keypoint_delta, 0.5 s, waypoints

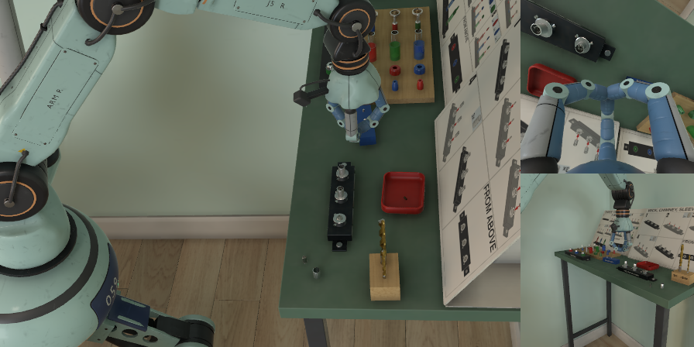R 36 884 966, 1 100 1, 22 -1 98, 0, tips 0 -6 132, 7 3 133, -7 4 133. Camera 958, -11 70 71, 99 15 0

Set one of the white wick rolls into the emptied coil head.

R469500399492501495505501500t500504497i493497495m507496495
